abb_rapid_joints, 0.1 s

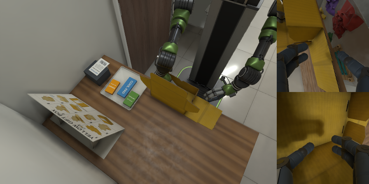R joints -14 1 86 -11 -80 -73, 489 -76 62, 15 52 -84, -7 86 51, 35, tips 0 -26 145, 12 25 147, -12 25 147. L joints 3 -23 92 18 -56 -55, 390 121 26, 63 -60 -50, -36 34 -87, 59, tips 0 39 145, 12 -37 147, -12 -38 146. Torso joints 835. Base. Camera 930 103 979, -34 -32 -88, -55 83 -9
T_ROB_R: MoveAbsJ [-13.8,0.5,86.5,-11.1,-80.2,-73.1], vmax, fine, tool0;
T_ROB_R: g_MoveTo 34.6;
T_ROB_R: Set_thumb [0.0,-26.3,145.5];
T_ROB_R: Set_index [11.5,25.4,146.7];
T_ROB_R: Set_middle [-11.5,25.5,146.7];
T_ROB_L: MoveAbsJ [2.8,-22.9,91.7,17.6,-55.8,-54.7], vmax, fine, tool0;
T_ROB_L: g_MoveTo 59.2;
T_ROB_L: Set_thumb [0.0,38.8,145.4];
T_ROB_L: Set_index [11.5,-37.5,146.6];
T_ROB_L: Set_middle [-11.5,-37.5,146.3];
Set_torso [835.4];
Set_base [0.0,0.0,0.0];

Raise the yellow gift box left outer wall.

T_ROB_R: MoveAbsJ [-13.3,1.7,80.2,-9.7,-75.2,-72.7], vmax, fine, tool0;
T_ROB_R: g_MoveTo 34.7;
T_ROB_R: Set_thumb [0.0,-25.7,145.4];
T_ROB_R: Set_index [11.5,24.7,146.8];
T_ROB_R: Set_middle [-11.5,25.9,146.6];
T_ROB_L: MoveAbsJ [1.2,-18.9,88.7,16.7,-56.1,-52.3], vmax, fine, tool0;
T_ROB_L: g_MoveTo 59.5;
T_ROB_L: Set_thumb [0.0,39.1,145.5];
T_ROB_L: Set_index [11.5,-38.2,146.6];
T_ROB_L: Set_middle [-11.5,-38.3,146.3];
Set_base [0.1,0.0,0.0];
